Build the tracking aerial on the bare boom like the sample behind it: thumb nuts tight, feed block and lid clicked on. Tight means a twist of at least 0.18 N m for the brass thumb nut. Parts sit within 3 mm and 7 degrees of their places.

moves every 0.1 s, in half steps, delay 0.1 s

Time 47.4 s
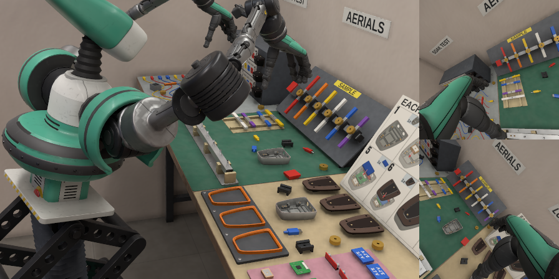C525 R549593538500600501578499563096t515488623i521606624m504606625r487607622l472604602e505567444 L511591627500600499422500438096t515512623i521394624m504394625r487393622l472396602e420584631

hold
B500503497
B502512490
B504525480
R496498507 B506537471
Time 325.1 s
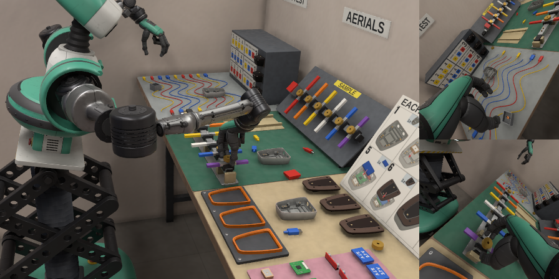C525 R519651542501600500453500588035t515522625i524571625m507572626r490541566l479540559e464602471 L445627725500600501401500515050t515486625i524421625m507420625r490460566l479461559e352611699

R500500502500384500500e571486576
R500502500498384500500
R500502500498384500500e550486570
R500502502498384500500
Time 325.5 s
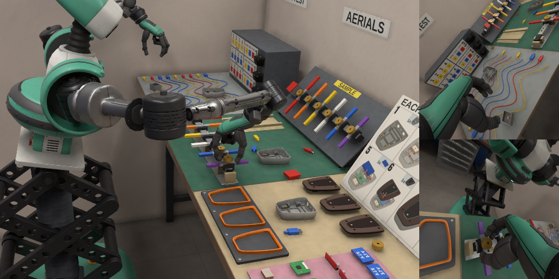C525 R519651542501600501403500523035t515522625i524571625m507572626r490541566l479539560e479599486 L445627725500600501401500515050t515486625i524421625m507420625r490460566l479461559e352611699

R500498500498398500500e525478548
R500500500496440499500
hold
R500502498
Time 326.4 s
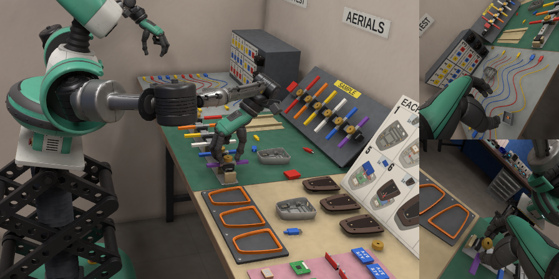C525 R519651543500600500406500465035t515522625i524571625m507572626r490541566l479539560e484596496 L445627725500600501401500515050t515486625i524421625m507420625r490460566l479461559e352611699

R500498500500506500500t500507500i500493500m500493500
R500498500500510500500t500509500i500491500m500491500
R500500500500516500500t501506499i500497499m500497499l500500499
R500500498500530500500t501512496i499495498m499495497r500500497l500500498
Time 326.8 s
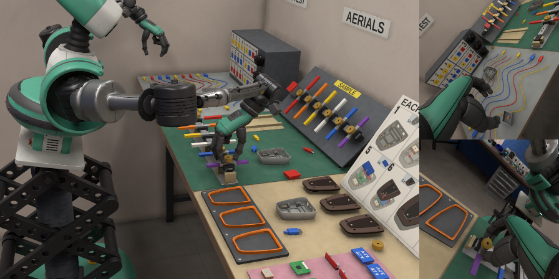C525 R519651543500600500404500471021t515529625i524565626m507565626r490541566l479539560e484596496 L445627725500600501401500515050t515486625i524421625m507420625r490460566l479461559e352611699

R500500498500548500500t502517494i499492497m499492496l501500497e491500482
R500500498500576500500t502517495r500500497
R498498498500600498500i499491498r500500497l501501497
R498498498500614498500m500492497r500500497e450510430
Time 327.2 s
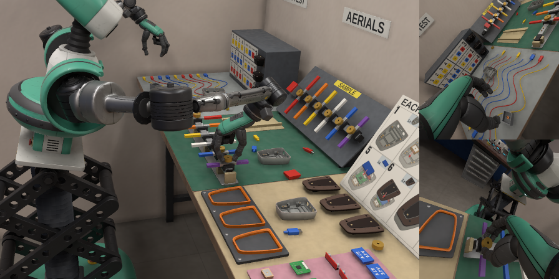C525 R519651542500600500401500514017t514532623i524565625m506564624r490540563l479539557e482597492 L445627725500600500401500515050t515486625i524421625m507420625r490460566l479461559e352611699

R498500498500616500500i498490498m500492498r500500497l500500498
R498500498502616500500r500500497l500500498
R498500498502616500500e421520423
R498500498500616498500t503516495m500493497r500501497l500501498
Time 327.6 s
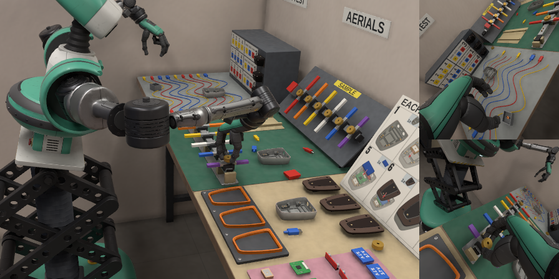C525 R519651542500600500446500584017t514532624i524564625m506564625r490540559l479540554e471600477 L445627725500600501401500515050t515486625i524421625m507420625r490460566l479461559e352611699

R498500500500616498500
R498500500500612498500
R498500500500608498500i498491497r499501499l500501499
R498500500500604498500
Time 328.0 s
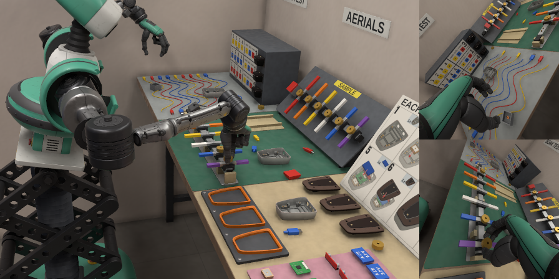C525 R519651542500600500525500597017t514532624i524564625m506564625r491541557l479541552e453605464 L445627725500600501401500515050t515486625i524421625m507420625r490460566l479461559e352611699

R498500502500602500500
R498500502500602500500r500502499
R500500502500602500500
R500502502500604500500
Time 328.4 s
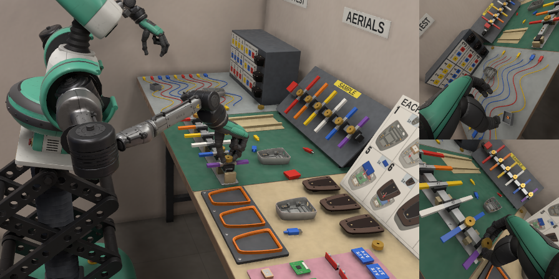C525 R518651542500600501584500554017t514531624i523564625m506563624r490543556l478541551e446609461 L445627725500600501401500515050t515486625i524421625m507420625r490460566l479461559e352611699

R500500502498610500500
R500500502498614500500
R502500502498616500500e601446564
R502500500498618502500e601440580
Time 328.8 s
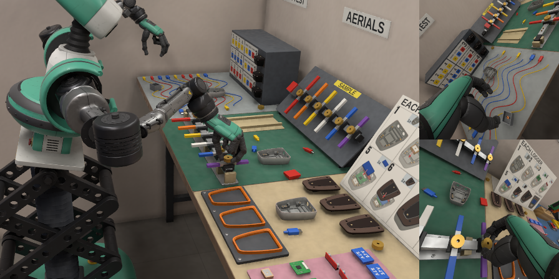C525 R518651542501600502597500477017t514531624i523564625m506563624r490543556l478541551e457605466 L445627725500600501401500515050t515486625i524421625m507420625r490460566l479461559e352611699

R502500500498618502500
R500500500498604502500e573470580
R500500500498560502500
R500498500498520502500
